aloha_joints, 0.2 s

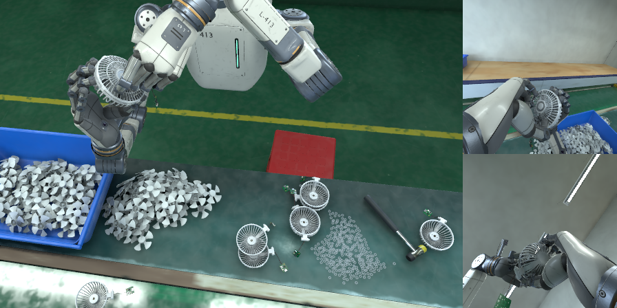R joints 45 14 -17 85 12 59 85, 432 -106 578, -14 74 65, 0 -66 75, 78, tips 15 4 125, 22 98 125, 4 97 125, -14 89 122, -28 91 108. L joints 108 14 -45 93 67 -89 91, 428 -90 597, 14 -73 -67, -98 -3 -17, 37, tips 15 -11 112, 15 -82 113, 6 -44 75, -10 -40 66, -22 -39 60. Torso joints 561. Camera 797 164 1006, -50 -12 -86, -14 99 -5
[1.880, 0.239, -0.777, 1.621, 1.167, -1.557, 1.580, 0.38, 0.015, -0.011, 0.112, 0.015, -0.082, 0.113, 0.006, -0.044, 0.075, -0.010, -0.040, 0.066, -0.022, -0.039, 0.060, 0.790, 0.241, -0.297, 1.489, 0.203, 1.026, 1.483, 0.81, 0.015, 0.004, 0.125, 0.022, 0.098, 0.125, 0.004, 0.097, 0.125, -0.014, 0.089, 0.122, -0.028, 0.091, 0.108, 0.561]

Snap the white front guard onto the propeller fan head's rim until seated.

[1.871, 0.235, -0.784, 1.627, 1.159, -1.551, 1.585, 0.38, 0.015, -0.011, 0.112, 0.015, -0.082, 0.113, 0.006, -0.044, 0.075, -0.010, -0.040, 0.067, -0.021, -0.039, 0.060, 0.794, 0.235, -0.299, 1.496, 0.201, 1.013, 1.477, 0.66, 0.018, 0.059, 0.110, 0.020, 0.064, 0.124, 0.004, 0.079, 0.124, -0.012, 0.086, 0.122, -0.028, 0.091, 0.109, 0.561]
